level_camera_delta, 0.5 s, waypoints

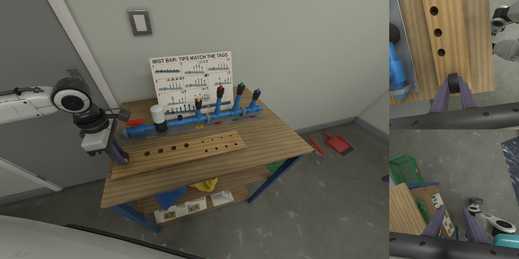R 425 278 90, 0 100 1, -27 1 -96, 45. L -266 413 252, 0 100 0, 26 0 -97, 23. Base. Head 11 46. Camera 471, 0 72 69, 100 0 0

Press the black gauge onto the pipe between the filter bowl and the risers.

R500500500499501500500 L510473506500499499477 B500500500
